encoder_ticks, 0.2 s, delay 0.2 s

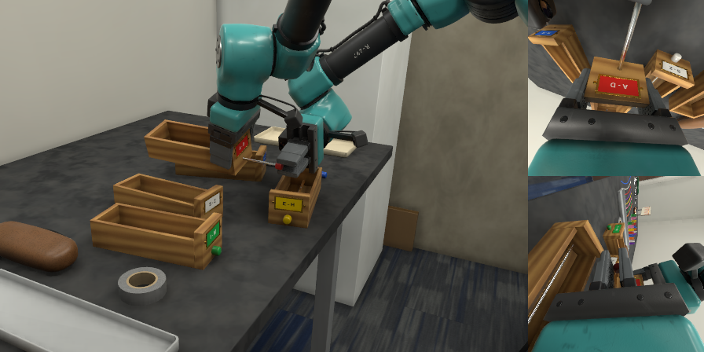R joints -6 63 71 56 74 -38, 659 34 878, -27 93 -27, -9 26 96, 13. L joints -15 51 88 -29 28 55, 759 79 895, 31 -18 -94, -28 92 -27, 70. Camera 164 651 1163, 62 -69 -36, -74 -68 3
1975,2770,2855,2690,2893,1621,13,1882,2633,3053,1717,2366,2670,70

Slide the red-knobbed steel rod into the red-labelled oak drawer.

1970,2803,2775,2686,2914,1661,1,1882,2633,3055,1714,2364,2672,60
